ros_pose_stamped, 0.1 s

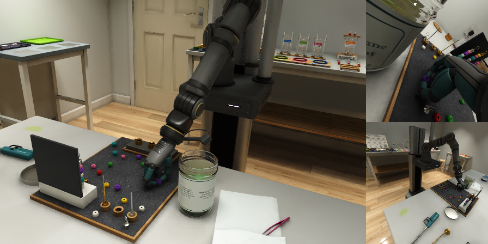R 578 40 755, 5 -2 -100, 94 -35 5, 5, tips 15 25 90, 16 49 91, 6 36 60. Base. Camera 1128 350 1201, -84 -37 -40, -42 90 4
pose: {position: {x: 0.5781, y: 0.0397, z: 0.7548}, orientation: {x: 0.821, y: 0.571, z: 0.012, w: 0.022}}
gripper: {position: 0.0050}
thumb: {thumb_x: 0.0149, thumb_y: 0.0252, thumb_z: 0.0903}
index: {index_x: 0.0156, index_y: 0.0494, index_z: 0.0912}
middle: {middle_x: 0.0057, middle_y: 0.0363, middle_z: 0.0595}
base: {forward: 0.0000, left: 0.0000, turn_left: 0.000}

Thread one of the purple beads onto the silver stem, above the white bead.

pose: {position: {x: 0.5591, y: 0.0324, z: 0.7853}, orientation: {x: 0.809, y: 0.587, z: 0.013, w: 0.022}}
gripper: {position: 0.0021}
thumb: {thumb_x: 0.0148, thumb_y: 0.0278, thumb_z: 0.0892}
index: {index_x: 0.0154, index_y: 0.0486, index_z: 0.0908}
middle: {middle_x: 0.0056, middle_y: 0.0362, middle_z: 0.0587}
base: {forward: -0.0002, left: 0.0001, turn_left: 0.000}
